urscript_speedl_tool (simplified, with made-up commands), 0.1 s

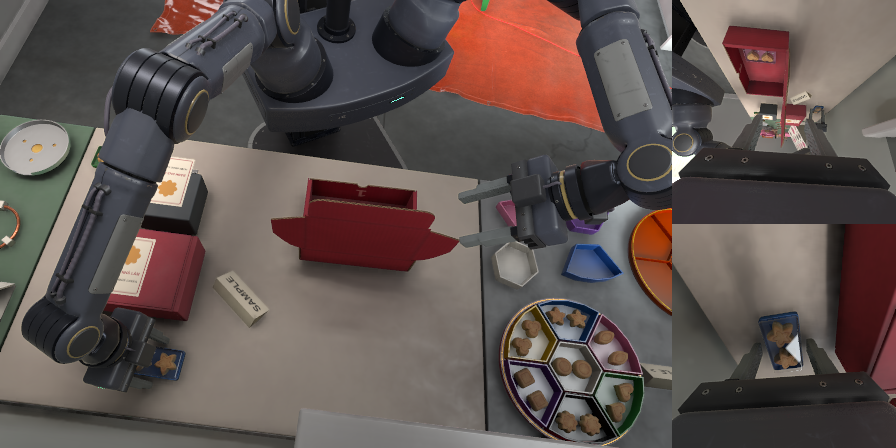R -254 794 105, 20 98 -4, 22 0 98, 63. L 234 558 276, -70 71 7, -10 0 -100, 60. Base. Camera 811, 7 90 42, 100 -7 0

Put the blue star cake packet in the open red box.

right: speedl(in_tool([0.000, 0.000, 0.000, 0.04, -0.01, -0.01]), a=5)
right: rq_move(115)
left: speedl(in_tool([0.000, 0.000, 0.000, 0.00, 0.00, 0.00]), a=5)
left: rq_move(115)
set_base([0.000, 0.000, 0.00])
